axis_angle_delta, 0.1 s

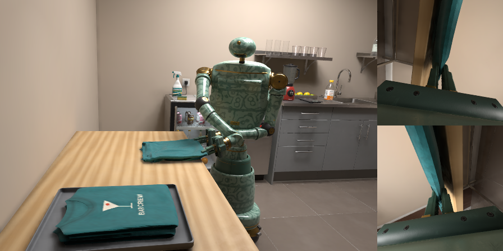R 576 -106 36, 65 -70 -28, -13 27 -96, 9. L 387 -197 39, 56 -82 -14, 6 -13 99, 8. Base. Camera 1944 171 523, -94 -25 -24, -27 96 5

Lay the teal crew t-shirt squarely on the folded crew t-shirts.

right position: 0.1 -0.1 2.1; rotation: 0.81 0.59 0.00 1.6; gripper: 0.7
left position: 0.1 -0.1 2.1; rotation: -0.97 -0.06 -0.22 0.1; gripper: 0.7
base: 0.0 0.0 0.0
